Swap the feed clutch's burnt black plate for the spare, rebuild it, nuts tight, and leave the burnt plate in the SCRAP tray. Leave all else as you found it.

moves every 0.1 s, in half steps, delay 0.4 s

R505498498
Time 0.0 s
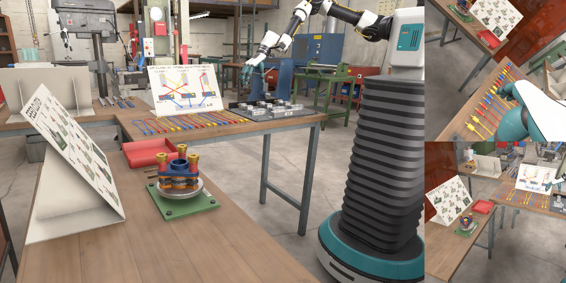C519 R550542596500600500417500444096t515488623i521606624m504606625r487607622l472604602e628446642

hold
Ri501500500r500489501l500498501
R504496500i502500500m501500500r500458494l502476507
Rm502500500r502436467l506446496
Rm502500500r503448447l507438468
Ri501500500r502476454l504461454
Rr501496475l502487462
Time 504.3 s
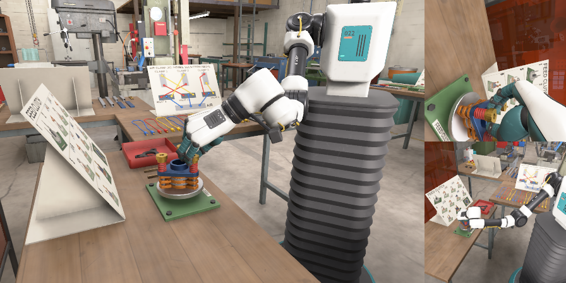C519 R488563402461578548422500437017t513529624i526560625m510562624r490543556l478542551e562544462

R506494496500518500500
R508494495t515542478
hold
R510494497501502498500t516543478i491480491
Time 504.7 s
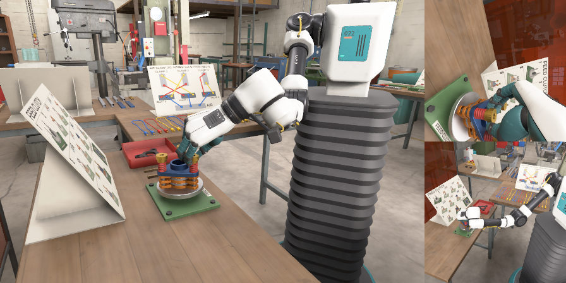C519 R488563402463579550419499441017t513529624i528559624m510562624r490543556l478542551e562543461

Rt517543477
R508492497501504498500
R507492498500514500500i500479491m496482492
R507494498500522500500
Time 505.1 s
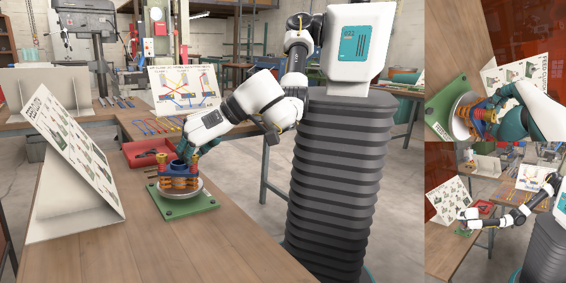C519 R488563402465579551416499445017t513528624i528559624m510561624r490543556l478542551e561541459

R508494497498520499500
R508496495498510499500t512543477i497477490m497484492
hold
hold
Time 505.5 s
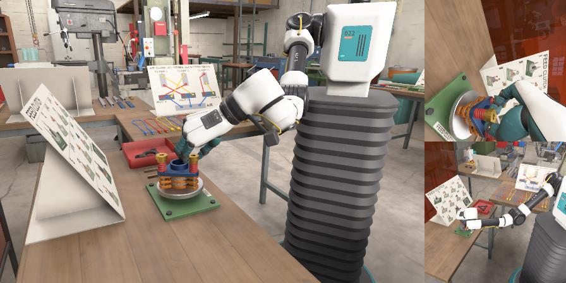C519 R488563402469578554413500450019t517528624i522563625m508561624r490543556l478542551e560539458

Rt510533486i494482492m499490495
Rt503512497i497494498m501500500
Rt499498500i499500500m501508503
Rt499496500i500501500m501510503
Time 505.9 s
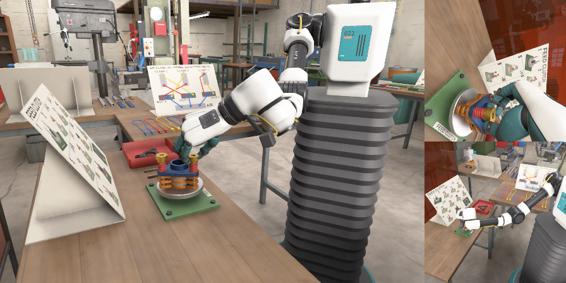C519 R487563403472578555411500455016t518529624i527562625m506557623r490543556l478542551e559536456

Rt499494500i500503500m501512503
Rt498485499i500514499m501524503r500498504l500499501
Rt498475499i499526499m501537500r500499504l501498505
Rt498479500i498523500m500533500r500498507l500499504
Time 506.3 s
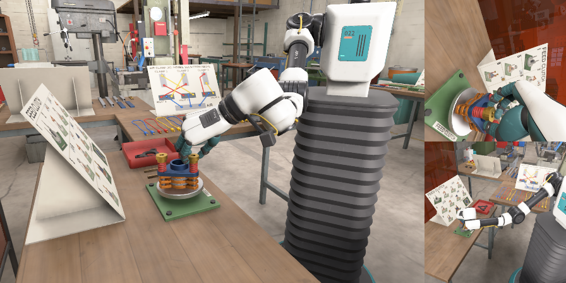C519 R488562403472578555410499456017t518527624i527565626m506554622r490543556l478542551e559536456

Ri497514500m499515500l500499503
Rt499497500m499500501r500500503l500500502
Rr500500502
Ri499500500r500500502l500500502
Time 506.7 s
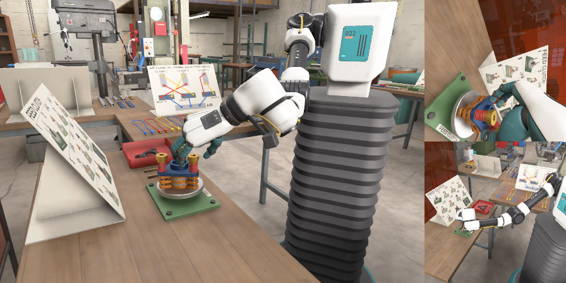C519 R489563401472579555411500455062t516508624i527584625m507586625r490542559l479540554e559536456

hold
Rr500500502l500500502
R504490501
R507466505496496499500
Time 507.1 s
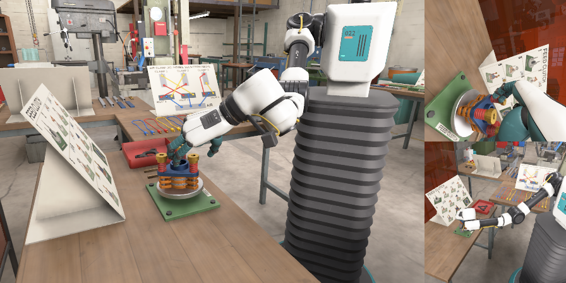C519 R488563402473579555410500456075t515502624i524592625m506592625r490541564l478540557e559536456

R510442506490492494500
R517440511481488488500l501499501
R524452516475482486500
R527462519472480483500
R525466518471480480500
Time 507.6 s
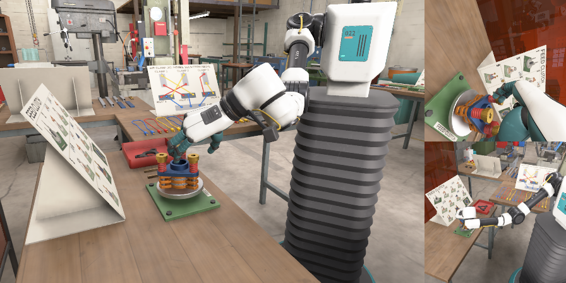C519 R489559402472580553411500454075t515502624i524592625m506592625r490541566l478540559e560536456

R523466518472480478500
R526466516474480479500
R526464516474480477500
R526466516475480475500
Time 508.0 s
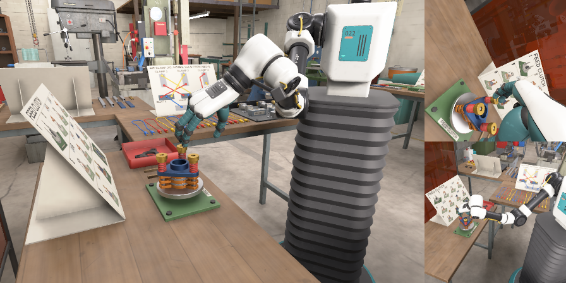C519 R493550404476591534418500443075t515502624i524592625m506592625r490541566l479539560e561542460

R523466518475478475500
R521470517479480477500
R515478510487488484500
hold
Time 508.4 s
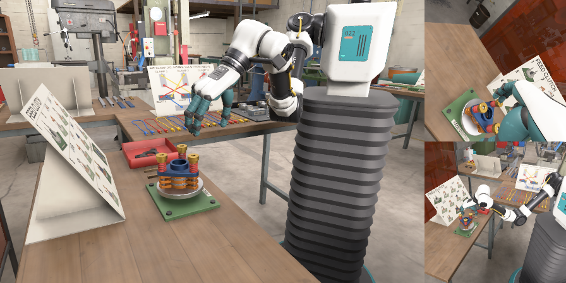C519 R498544406487598513427500432075t515502624i524592625m506592625r490541566l479539560e558546466

R504496500
hold
hold
hold
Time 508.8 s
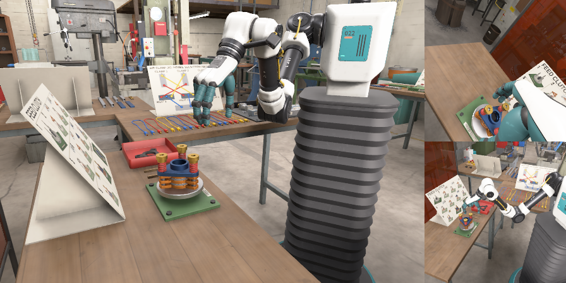C519 R502540408500600500435500424075t515502624i524592625m506592625r490541566l479539560e551548471

R501498503
R501498503
R501498503
hold
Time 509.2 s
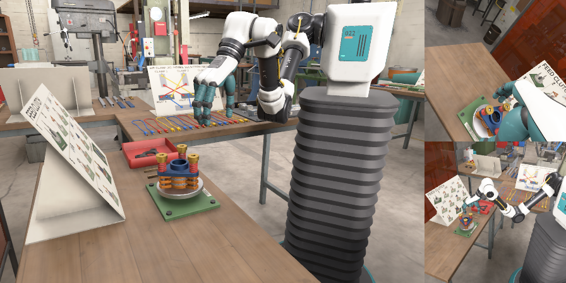C519 R502540408500600500435500424075t515502624i524592625m506592625r490541566l479539560e550548471

hold
hold
hold
hold
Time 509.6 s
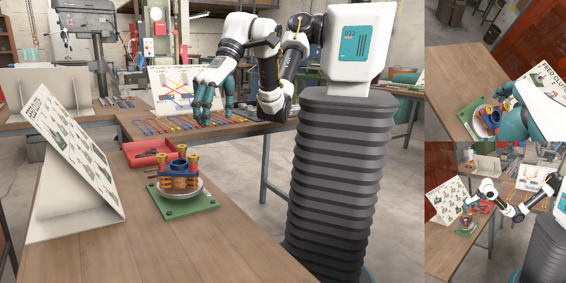C519 R502540408500600500435500424075t515502624i524592625m506592625r490541566l479539560e550548472

hold
hold
hold
hold
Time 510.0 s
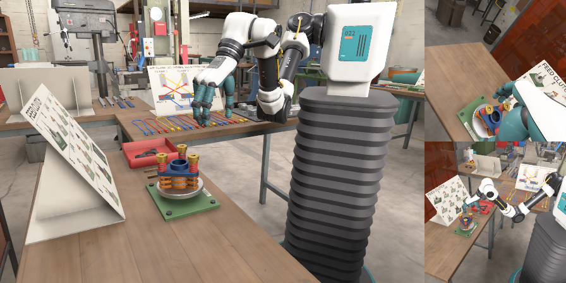C519 R502540408500600500435500424075t515502624i524592625m506592625r490541566l479539560e550548472

hold
hold
hold
hold
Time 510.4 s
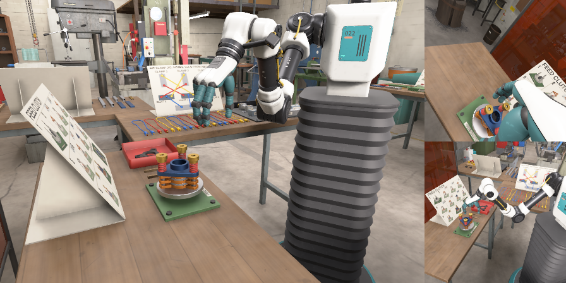C519 R502540408500600500435500424075t515502624i524592625m506592625r490541566l479539560e550548472

done
